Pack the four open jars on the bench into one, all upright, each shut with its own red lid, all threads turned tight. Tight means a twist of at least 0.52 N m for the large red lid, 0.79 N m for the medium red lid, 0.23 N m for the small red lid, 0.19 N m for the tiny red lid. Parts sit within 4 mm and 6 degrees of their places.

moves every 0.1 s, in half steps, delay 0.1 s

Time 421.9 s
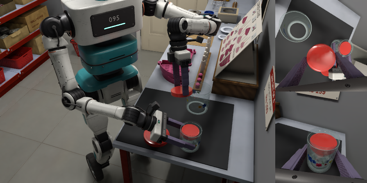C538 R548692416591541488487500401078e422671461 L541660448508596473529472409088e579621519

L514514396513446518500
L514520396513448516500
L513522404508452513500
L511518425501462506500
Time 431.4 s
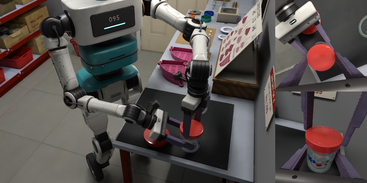C538 R548692415590540482480500402078e423672465 L545676416500600500564500577087e555610490

R500500500500500500500 L500500500500494500500
hold
hold
hold
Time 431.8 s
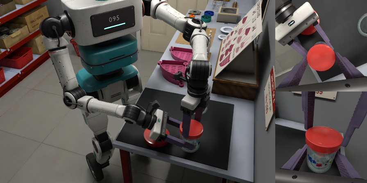C538 R548692415590540483481500402077e423672464 L545676416500600500562500578087e555610490

hold
R500500498500502500526
hold
hold
hold
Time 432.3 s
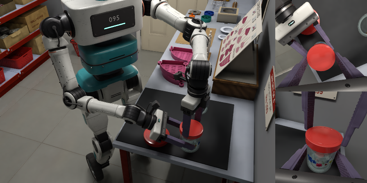C538 R548692415590540483481500402104e423672464 L545676416500600500561500579087e555610490

hold
hold
R492498501 L500492502500494500500
R472488505 L503470506500478500500
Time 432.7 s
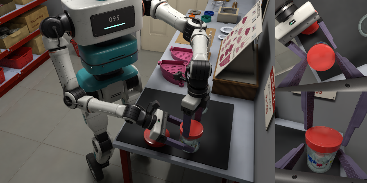C538 R547692415590540482481500402103e422672465 L545675416500600500557500582087e556610491

R451478513 L505446515500460500500
R435466524500498500500 L510428533500442500500
R437464544500492502500 L515422548500430500500
R464466569500484502500 L519426562500428502500
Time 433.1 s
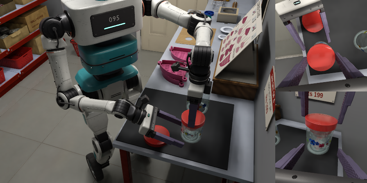C538 R535685421590541484483500401103e410675468 L548661423500600499522501598087e563604496

R496472590501478504524 L522432569502428502500
R521480598501476504500 L525438575502426502500e551466558
R534484600500474502500 L526446579502426500500e550450564
R538486599500474500500 L527452583502426502500e547456571
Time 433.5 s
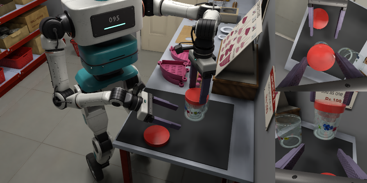C538 R537681442590543500500500400109e410675468 L553648439500600499466501594087e575597509

R536484597500474498500 L528456587500426502500e545458579
R533486596502474498500 L528466590502426502500e539466580
R530486586502478498500 L528474590502426502500
R523490563500484498500 L528488590502428502500
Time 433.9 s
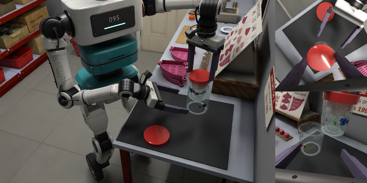C538 R545677463589542517519500402127e416675469 L559640459500600499421500561087e584590527

R515494540500488498500 L527498583502436500500
R507496519 L519508560502450500500
L513512536500468502500
L505508515500486502500
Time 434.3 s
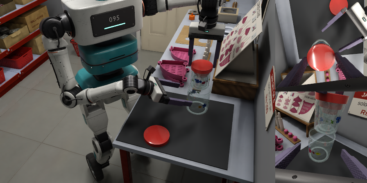C538 R547676468589541522524500403127e418675469 L563641473500600500404500527087e588592541

L501502504
hold
hold
R525512506 L504520499502500498500
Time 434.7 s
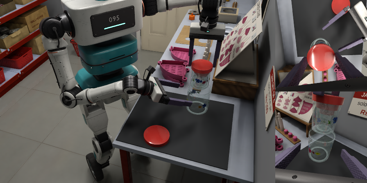C538 R547677468589541521524500403127e418675469 L563641473500600500403500525087e588592542

R551526513 L506542499
R568532518 L506556499
R573534520 L502562500
R564530517e554488517 L500564500
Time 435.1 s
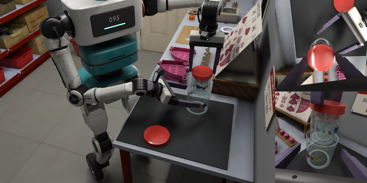C538 R562684472589541522524500403127e429673471 L564654473501600501403500525087e589597542

R551524511500500500500e543490515 L500562500
R528512507 L500552500
L500538500
R500500500 L500520502
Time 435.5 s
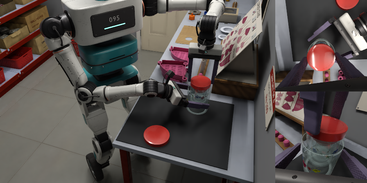C538 R568686473589541522524500403127e435671473 L564664473500600500403500525087e589601543

hold
R500500500 L500500500
R500500500500500500465
hold
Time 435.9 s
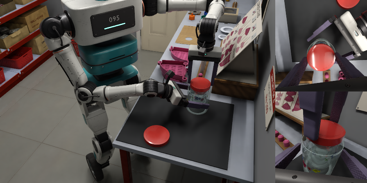C538 R568686473589541522524500403127e435671473 L564665473501600500403500525087e589601544

hold
hold
hold
hold
R498500500500500500490
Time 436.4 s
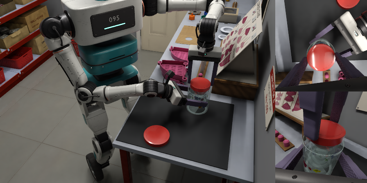C538 R568686473589541522524500403098e435671473 L564665473501600500403500525087e589601543

R498500500500500500490
R500500500500500500490
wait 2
R500494500500500500509
R500490500
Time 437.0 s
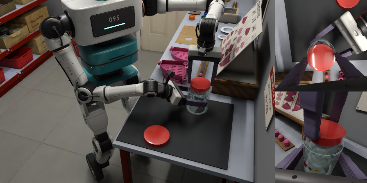C538 R567686473589541522524500403096e435671473 L564665473501600500403500525087e589601543

hold
hold
hold
R500500500500500500509
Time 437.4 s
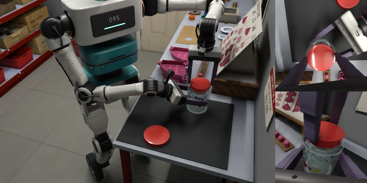C538 R567685473589541522524500403098e435671473 L564665473501600500403500525087e589601543

R500500500500500500509
R500500500500500500509
R500498500500500500509
R500498500500500500509
R500500500500500498509
R500500500
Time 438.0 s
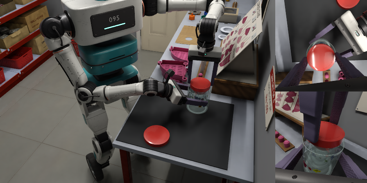C538 R568685473589541522524500403099e435671473 L564665473501600500403500525087e589601543

R500500500500500500509
L498502498
L498508498e500498500
L498518498
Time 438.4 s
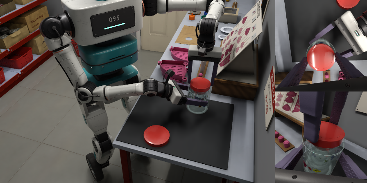C538 R568685473589541522524500403099e435671473 L564666473501600500403500525087e589601543

L500520500
L500514500
L500506500500500500513
hold
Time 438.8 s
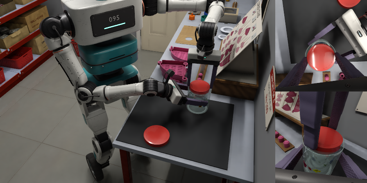C538 R568685473589541522524500403099e435671473 L564669473501600500403500525087e589602543

hold
hold
hold
R500500500500500500509
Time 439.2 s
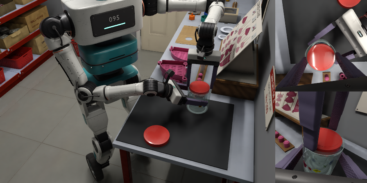C538 R567685473589541522524500403099e435671473 L564669473501600501403500525100e589602543

hold
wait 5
R500502500 L500500500500500500528
R500504500
R500506500
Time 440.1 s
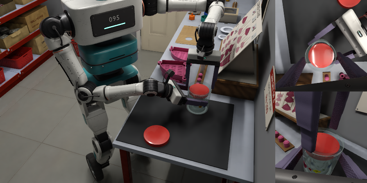C538 R568685473589541522524500403099e435671473 L564669473501600501403500525100e589602543

R498508500500500500529
R498506500
hold
hold
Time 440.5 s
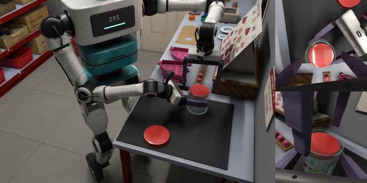C538 R567686473589541522524500403124e435671473 L564669473501600501403500525128e589602543

hold
hold
R498498498
R479490496
R455480490
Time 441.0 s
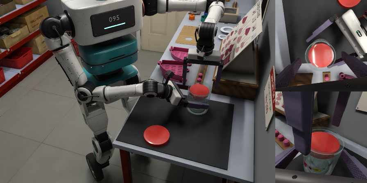C538 R564685473589541522524500403128e433672473 L564669473501600501403500525128e589602543

R432470482
R419462476
R414462471
R415460466500502502500e434506483 L498498498498498500500
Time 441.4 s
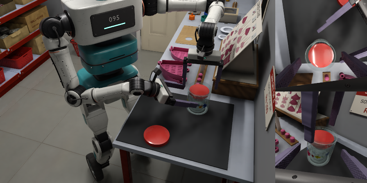C538 R546677466589541521523500403128e419674469 L564669473500600500403500525128e589602543

R417462458500504502500e438502485 L485486486496488501500
R420462451500504500500 L470474469489476498500
R422462447500504500500 L450480446473468495500
R422462447500506502500 L435492430457462496500
